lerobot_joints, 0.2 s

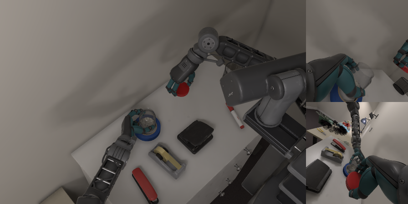R joints 42 44 -37 96 85 -81 -47, 534 -200 192, 1 0 -100, 17 99 0, 53, tips 15 12 125, 24 80 125, 5 80 125, -10 43 56. L joints 66 30 -106 80 61 11 84, 564 -49 84, -15 -89 -43, -99 17 -1, 57, tips 14 -10 124, 23 -82 125, 6 -82 125, -10 -43 56. Torso joints 624. Camera 79 364 1240, 39 -36 -85, -67 -74 1
{"right_j1.pos": 42.5, "right_j2.pos": 44.0, "right_j3.pos": -36.8, "right_j4.pos": 95.7, "right_j5.pos": 85.4, "right_j6.pos": -81.1, "right_j7.pos": -47.4, "right_grip.pos": 55, "right_thumb_x.pos": 15.1, "right_thumb_y.pos": 11.5, "right_thumb_z.pos": 124.5, "right_index_x.pos": 24.3, "right_index_y.pos": 79.5, "right_index_z.pos": 125.4, "right_middle_x.pos": 5.2, "right_middle_y.pos": 79.6, "right_middle_z.pos": 125.0, "right_ring_x.pos": -10.2, "right_ring_y.pos": 43.4, "right_ring_z.pos": 55.9, "left_j1.pos": 66.1, "left_j2.pos": 29.9, "left_j3.pos": -106.3, "left_j4.pos": 79.7, "left_j5.pos": 60.9, "left_j6.pos": 10.9, "left_j7.pos": 83.9, "left_grip.pos": 60, "left_thumb_x.pos": 14.4, "left_thumb_y.pos": -9.5, "left_thumb_z.pos": 124.4, "left_index_x.pos": 23.5, "left_index_y.pos": -81.7, "left_index_z.pos": 125.3, "left_middle_x.pos": 6.3, "left_middle_y.pos": -81.9, "left_middle_z.pos": 125.1, "left_ring_x.pos": -10.0, "left_ring_y.pos": -42.7, "left_ring_z.pos": 55.8, "t1.pos": 624.0}

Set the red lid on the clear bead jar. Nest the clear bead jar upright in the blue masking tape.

{"right_j1.pos": 43.0, "right_j2.pos": 41.6, "right_j3.pos": -37.4, "right_j4.pos": 93.7, "right_j5.pos": 86.0, "right_j6.pos": -81.2, "right_j7.pos": -49.8, "right_grip.pos": 40, "right_thumb_x.pos": 18.0, "right_thumb_y.pos": 56.5, "right_thumb_z.pos": 110.5, "right_index_x.pos": 21.4, "right_index_y.pos": 55.3, "right_index_z.pos": 120.3, "right_middle_x.pos": 5.2, "right_middle_y.pos": 57.4, "right_middle_z.pos": 118.0, "right_ring_x.pos": -10.2, "right_ring_y.pos": 43.6, "right_ring_z.pos": 56.0, "left_j1.pos": 67.0, "left_j2.pos": 28.4, "left_j3.pos": -108.7, "left_j4.pos": 77.5, "left_j5.pos": 60.6, "left_j6.pos": 12.7, "left_j7.pos": 86.6, "left_grip.pos": 44, "left_thumb_x.pos": 18.1, "left_thumb_y.pos": -54.9, "left_thumb_z.pos": 111.5, "left_index_x.pos": 21.6, "left_index_y.pos": -58.0, "left_index_z.pos": 120.5, "left_middle_x.pos": 5.4, "left_middle_y.pos": -59.0, "left_middle_z.pos": 118.2, "left_ring_x.pos": -10.0, "left_ring_y.pos": -42.7, "left_ring_z.pos": 55.7, "t1.pos": 624.0}
